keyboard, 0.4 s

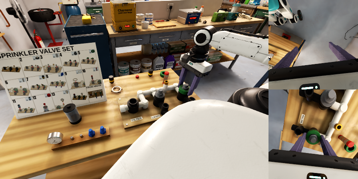R 259 408 459, 0 100 0, -46 0 89, 57. L -494 149 -244, 0 100 0, -64 0 -77, 128. Base. Head -50 42. Camera 487, 0 67 74, 100 0 0

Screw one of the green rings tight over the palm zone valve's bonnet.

R> e25 x10
